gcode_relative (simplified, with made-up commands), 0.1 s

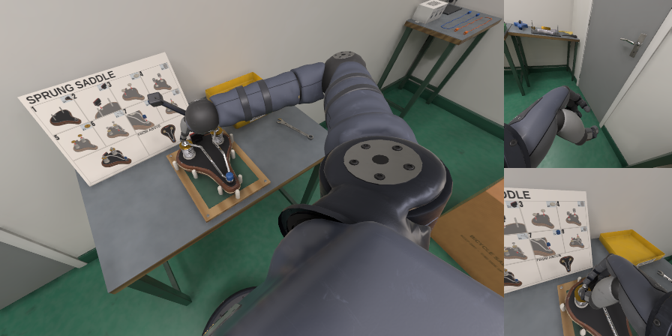R 562 -286 947, 39 29 -87, 60 -80 0, 3, tips 16 33 124, 16 57 125, 6 45 66, -10 42 59, -21 41 53. L 536 303 930, 68 -31 -67, -41 -91 0, 19, tips 15 -23 125, 15 -70 125, 7 -44 74, -10 -41 66, -21 -39 60. Base. Head -50 53. Camera 98 -56 1418, 38 -46 -80, -77 -64 0

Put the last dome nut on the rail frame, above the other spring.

T1 G91 G1 X0.4 Y-0.3 Z-0.5 A0.0 B0.0 C0.0 S0.6
T2 G91 G1 X0.0 Y0.0 Z0.0 A0.0 B0.0 C0.0 S19.5
